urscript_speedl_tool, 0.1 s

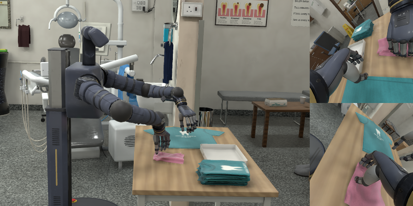R 40 678 1998, 0 100 0, 24 0 97, 44, tips 15 17 124, 21 76 125, 4 76 125, -13 77 121, -28 79 109. L 188 593 2101, 7 99 -12, -46 14 88, 43, tips 15 -18 124, 21 -76 125, 4 -76 125, -13 -76 122, -28 -78 109. Base. Camera 705, 1 21 98, 100 -3 0

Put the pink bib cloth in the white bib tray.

speedl(in_tool([-0.002, 0.000, 0.029, 0.00, 0.00, 0.00]), a=5) # right
rq_move(137) # right
set_thumb([0.000, 0.000, 0.000]) # right
set_index([0.000, 0.000, 0.000]) # right
set_middle([0.000, 0.000, 0.000]) # right
set_ring([0.000, 0.000, 0.000]) # right
set_little([0.000, 0.000, 0.000]) # right
speedl(in_tool([0.000, 0.000, 0.000, 0.00, 0.00, 0.00]), a=5) # left
rq_move(140) # left
set_thumb([0.000, 0.000, 0.000]) # left
set_index([0.000, 0.000, 0.000]) # left
set_middle([0.000, 0.000, 0.000]) # left
set_ring([0.000, 0.000, 0.000]) # left
set_little([0.000, 0.000, 0.000]) # left
set_base([0.000, 0.000, 0.00])
